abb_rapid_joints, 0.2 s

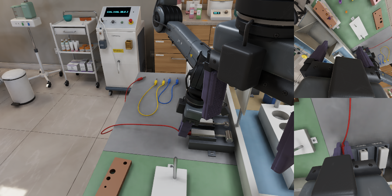R joints 9 -6 -85 72 47 -86 78, 225 108 53, 18 -15 -97, -65 -76 0, 13. L joints 120 72 -131 118 -75 3 133, 389 401 359, 0 0 -100, 0 -100 0, 94. Torso joints 706. Base. Camera 585 513 540, -41 -73 -55, -86 51 -4
T_ROB_R: MoveAbsJ [8.5,-6.4,-85.3,72.4,47.4,-86.1,78.2], vmax, fine, tool0;
T_ROB_R: g_MoveTo 12.7;
T_ROB_L: MoveAbsJ [120.5,71.6,-131.0,117.6,-75.3,2.8,133.0], vmax, fine, tool0;
T_ROB_L: g_MoveTo 94.0;
Set_torso [705.6];
Set_base [0.0,0.0,0.0];

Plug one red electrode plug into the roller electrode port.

T_ROB_R: MoveAbsJ [8.2,-6.2,-84.5,72.7,47.0,-85.6,77.9], vmax, fine, tool0;
T_ROB_R: g_MoveTo 27.7;
Set_base [-0.1,0.1,0.0];
